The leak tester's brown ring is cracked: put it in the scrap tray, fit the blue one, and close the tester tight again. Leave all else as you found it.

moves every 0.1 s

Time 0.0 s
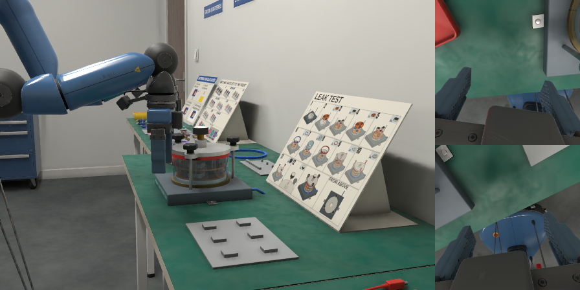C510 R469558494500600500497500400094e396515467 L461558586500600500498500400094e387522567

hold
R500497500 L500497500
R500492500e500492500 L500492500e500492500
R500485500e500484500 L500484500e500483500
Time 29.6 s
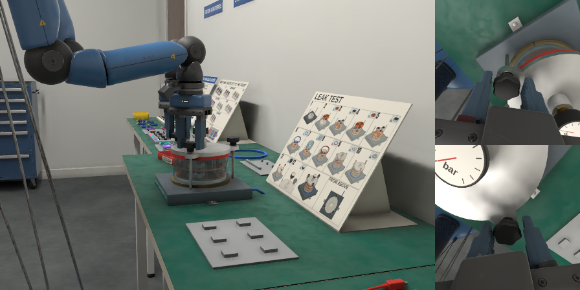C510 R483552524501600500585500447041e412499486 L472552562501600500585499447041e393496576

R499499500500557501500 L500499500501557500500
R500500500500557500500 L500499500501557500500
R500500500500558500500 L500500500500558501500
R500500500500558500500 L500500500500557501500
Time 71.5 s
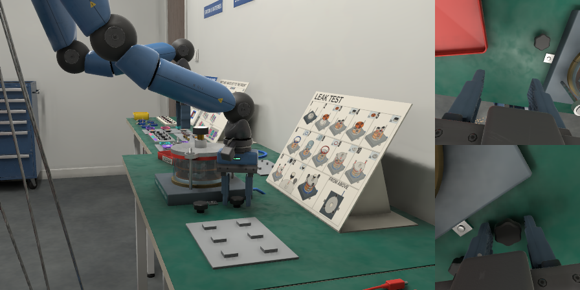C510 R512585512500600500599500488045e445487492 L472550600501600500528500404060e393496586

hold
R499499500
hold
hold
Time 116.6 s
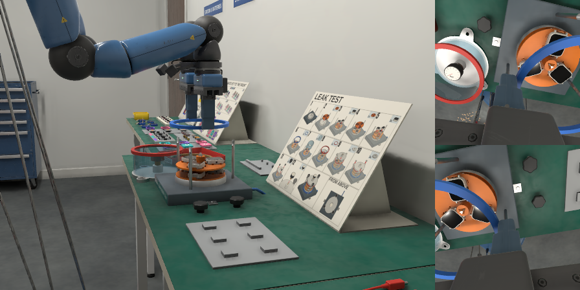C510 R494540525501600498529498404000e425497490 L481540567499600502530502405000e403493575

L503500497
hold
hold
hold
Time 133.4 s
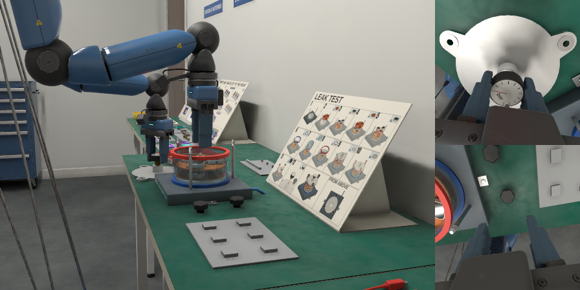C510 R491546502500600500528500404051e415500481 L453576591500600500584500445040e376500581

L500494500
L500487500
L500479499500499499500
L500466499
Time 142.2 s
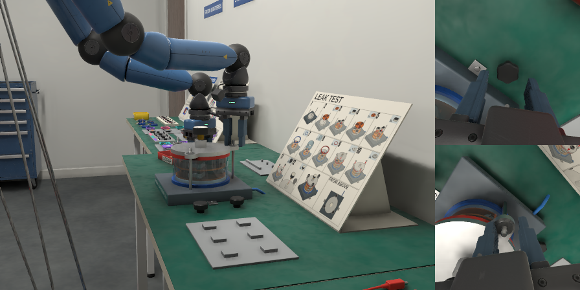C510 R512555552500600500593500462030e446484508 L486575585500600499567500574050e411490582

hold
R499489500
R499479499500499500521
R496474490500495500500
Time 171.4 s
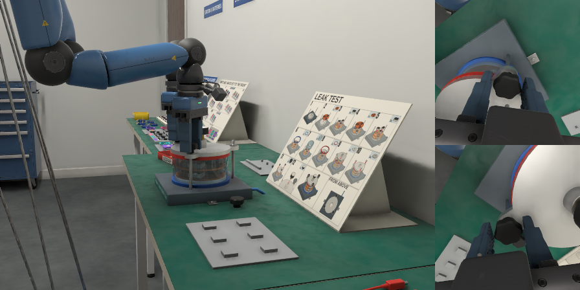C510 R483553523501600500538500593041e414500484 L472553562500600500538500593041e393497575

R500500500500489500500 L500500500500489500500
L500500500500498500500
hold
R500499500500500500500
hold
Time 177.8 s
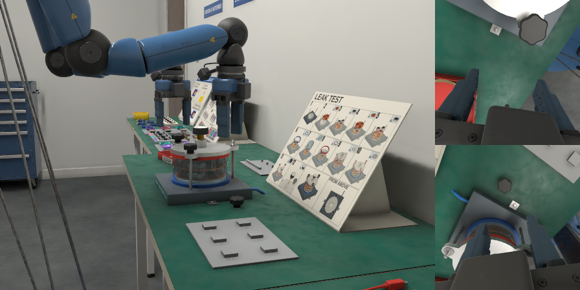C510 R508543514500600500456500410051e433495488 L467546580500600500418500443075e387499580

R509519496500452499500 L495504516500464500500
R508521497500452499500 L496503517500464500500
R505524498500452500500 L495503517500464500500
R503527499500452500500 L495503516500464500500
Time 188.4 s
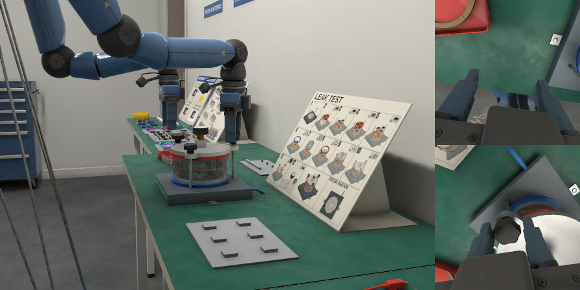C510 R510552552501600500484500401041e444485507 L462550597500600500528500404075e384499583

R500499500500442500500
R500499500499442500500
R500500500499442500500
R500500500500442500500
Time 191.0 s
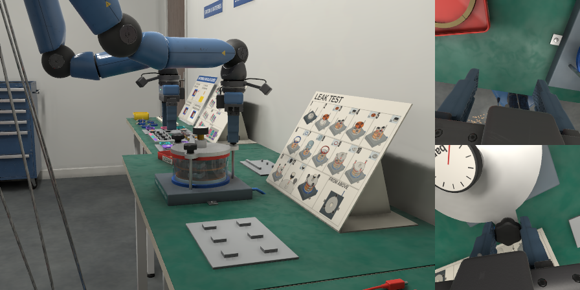C510 R510552553500600500511500599035e445485507 L462550597500600500528500404075e384499583

R500500499500554500500
R500500499500554500500
R500500499500553500500
R500500499500553500500
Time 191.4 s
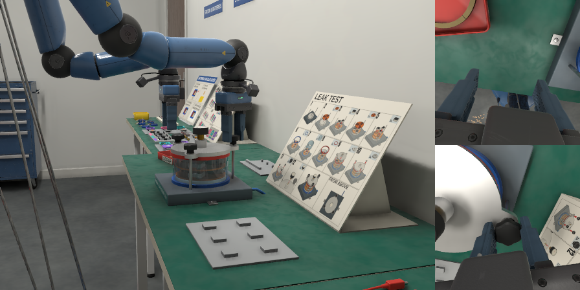C510 R510552553500600500580500560035e445485507 L462550597500600500528500404075e384499583

R499500498500554500500
R499500498500554500500
R499500498499554500500
R499500498499554500500
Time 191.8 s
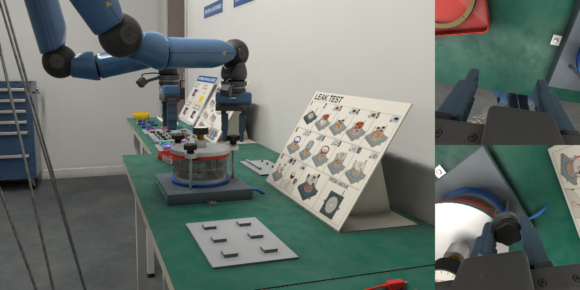C510 R511552553500600500598500482035e445485507 L462550597500600500528500404075e384499583

R499500498500554500500
R498500498500554500500
R498500498499554500500
R498500498499553500500
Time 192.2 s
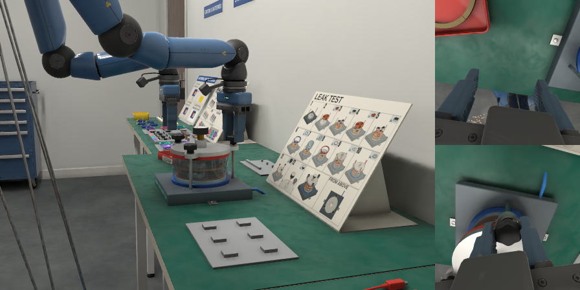C510 R511552553500600500554500416035e445485507 L462550597500600500528500404075e384499583

R498500498500553500500
R498500498500554500500
R498500499499554501500
R498500499500553501500
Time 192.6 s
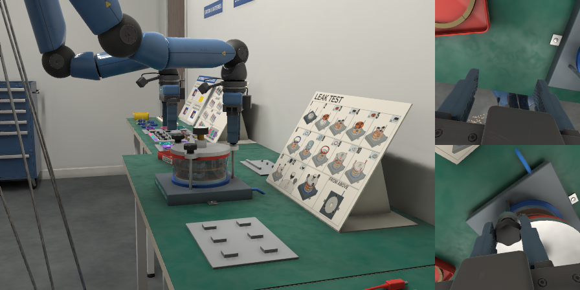C510 R511552552501600500475500403035e445485507 L462550597500600500528500404075e384499583

R498500499500553500500
R498500499500554500500
R498500500500554500500
R498500500500554500500
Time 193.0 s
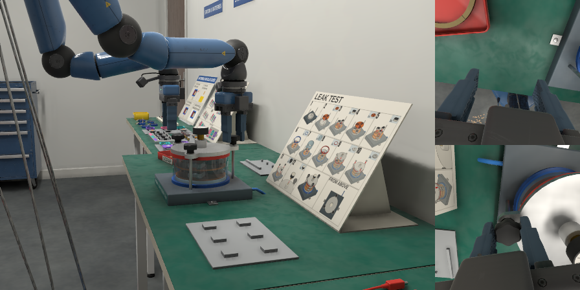C510 R511552552501600500412501452035e445485507 L462550597500600500528500404075e384499583

R498500500500553500500
R498500500500550500510
R499500500500531500507
hold
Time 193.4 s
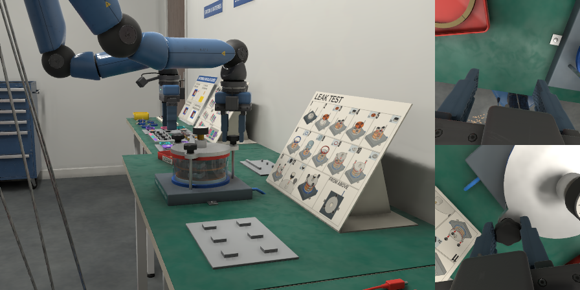C510 R511553552501600500401501517035e445485507 L462550597500600500528500404075e384499583

R499500500
R499500500500495500500
R500499500500475500500
R500499500500453500500
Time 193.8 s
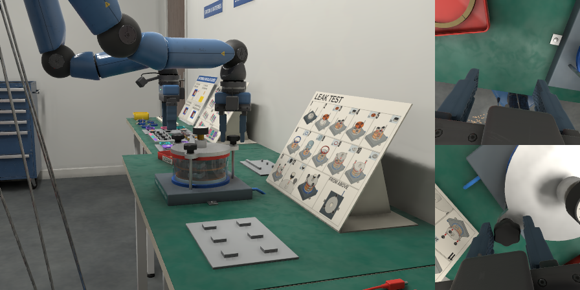C510 R510553552501600500400501502042e445485507 L462550597500600500528500404075e384499583

R500500500500444500500
R500500500500442500500
R500499500500442500500
R500499500500442500500
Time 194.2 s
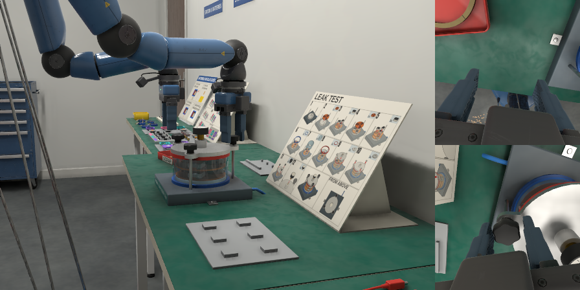C510 R510553552501600500434501425042e444485507 L462550597500600500528500404075e384499583

R500500500500442500500
R500500500500442500500
R500500500500442500500
R500499500499442500500
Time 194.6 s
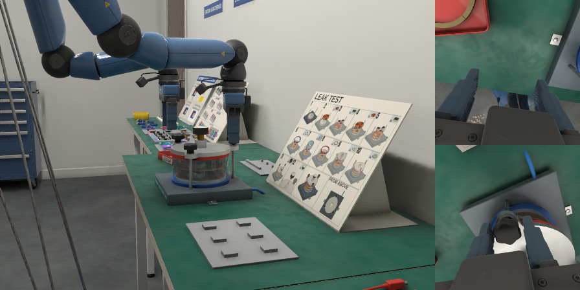C510 R510553552501600500517500401042e445485507 L462550597500600500528500404075e384499583

R500499500499442500500
R500500500500443500500
R499500500500442500500
R499500500500442500500
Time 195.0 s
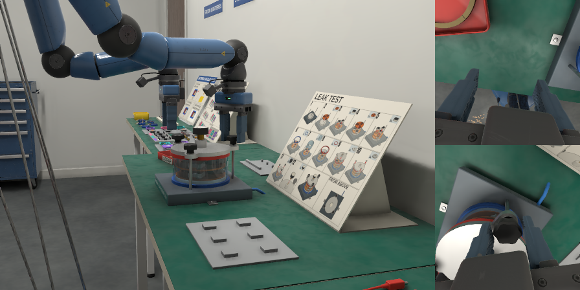C510 R510553552501600500587500451042e445485507 L462550597500600500528500404075e384499583

R500500500500442500500
R500499500500442500500
R500499500500442500500
R500500500500442500500
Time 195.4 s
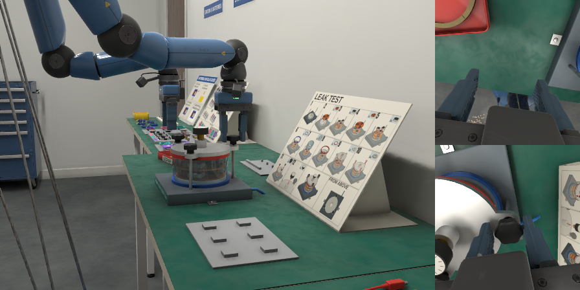C510 R510553552500600500593500536042e445485507 L462550597500600500528500404075e384499583

R500500500500442500500
R500500500500442500500
R500500499500443500500
R500499499500442499500
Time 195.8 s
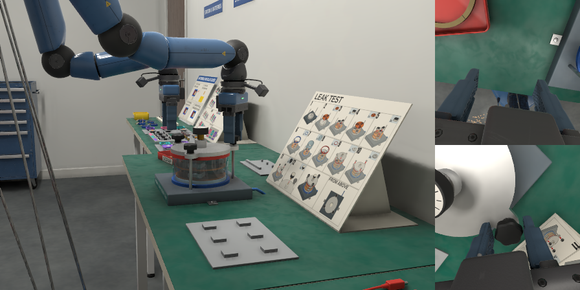C510 R510553552500600500531500595042e445485507 L462550597500600500528500404075e384499583

R499499500500442499500
R499500500500446500482
R500500500500467500500
R500500500500488500500
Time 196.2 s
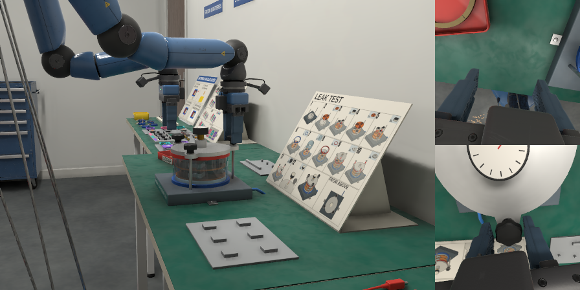C510 R510553552501600500460500592038e445485507 L462550597500600500528500404075e384499583

hold
hold
hold
hold
R500500500500523500500
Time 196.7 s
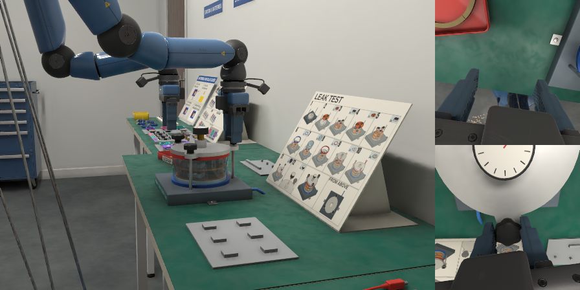C510 R510553552501600500462500593034e445485507 L462550597500600500528500404075e384499583

R500500500500546500500
R500500499500553500500
R500500499500553500500
R500500499500554500500
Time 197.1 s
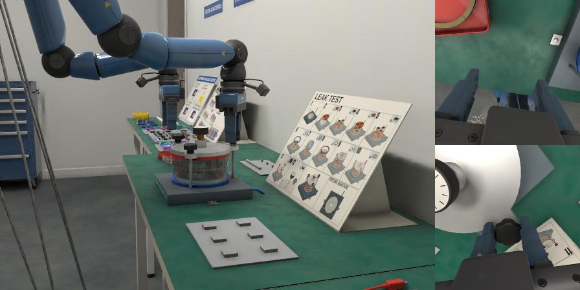C510 R510553553501600500541500591034e445485507 L462550597500600500528500404075e384499583

R500500499500554500500
R500500499500554500500
R500500498500554500500
R500500498500553500500
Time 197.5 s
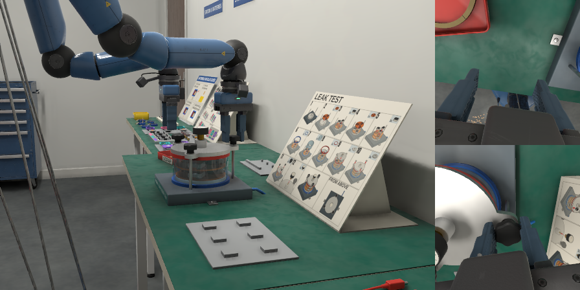C510 R510553553501600500595499532034e445485507 L462550597500600500528500404075e384499583

R499500498500553500500
R499500498500554500500
R499500498500554500500
R498500498500554500500 L499499499
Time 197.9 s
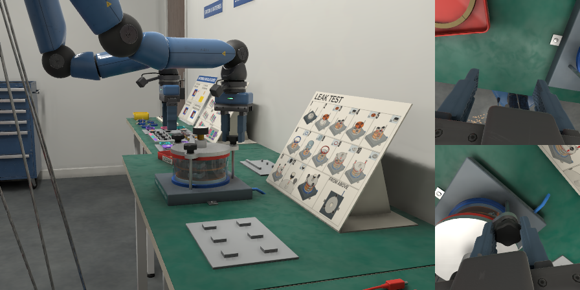C510 R511553553501600500588499453034e445485507 L462550597500600500528500404075e384499583

R498500498500554500500
R498500498500554500500
R498500498500554500500
R498500498500553500500
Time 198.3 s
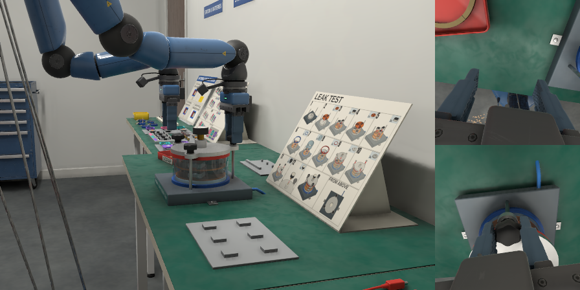C510 R511553553500600500526499403034e445485507 L462550597500600500528500404075e384499583

R497500498500553500500
R497500499501554500500
R497500499501554500500
R497500499501553500500
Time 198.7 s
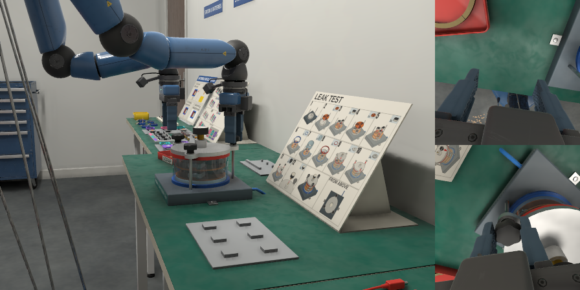C510 R511553552500600500447500415034e445485507 L462550597500600500528500404075e384499583

R498500500500554499500
R498500500500554499500
R498500500500553499500
R498500500500554499500
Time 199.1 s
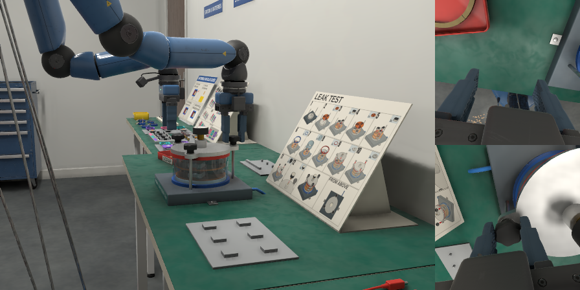C510 R511553552500600500402500480034e445485507 L462550596500600500528500404075e384499583

R498500500500550499510
R499500500500531499507
hold
hold
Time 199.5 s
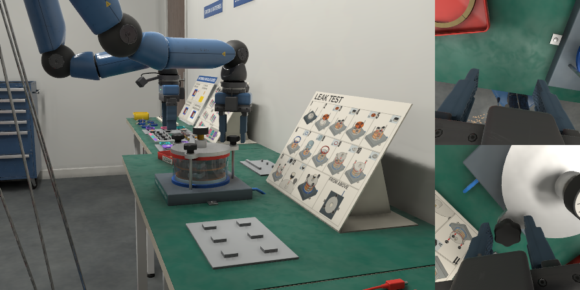C510 R510553552500600500402500518042e445485507 L462550597500600500528500404075e383499583

R500499500500495499500
R500499500500475500500
R500500500500453500500
R500500500500444500500
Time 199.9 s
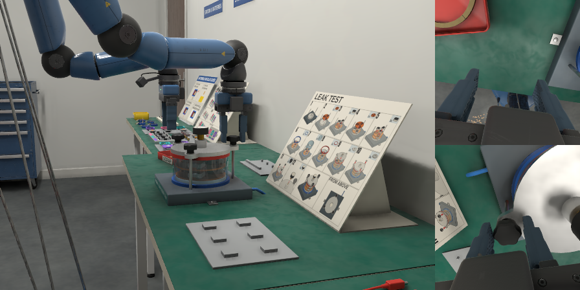C510 R510553552501600500405500470041e445485507 L462550597500600500528500404075e383499583

R500500500500443500500
R500499500500442500500
R500499500500442500500
R499500500500442500500
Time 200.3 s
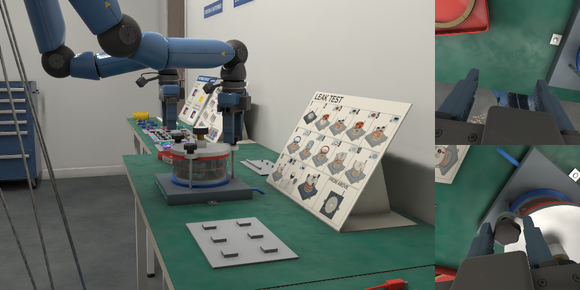C510 R510553552501600500462500407041e445485507 L462550597500600500528500404075e384499583

R499500500500442500500
R500500500500442500500
R500499500500442500500
R500499500499442500500
